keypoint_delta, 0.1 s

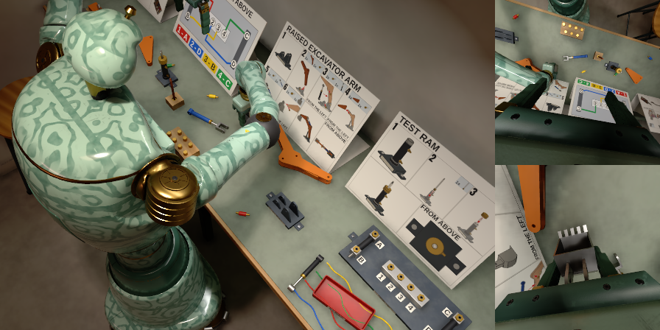R 9 1211 968, 0 100 -1, -78 -1 -63, 56. L -150 830 1012, 0 100 0, -63 0 77, 110. Base. Camera 1267, 0 84 54, 100 0 0

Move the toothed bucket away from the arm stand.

R501518500493499494508499507 L500500500 B500500500
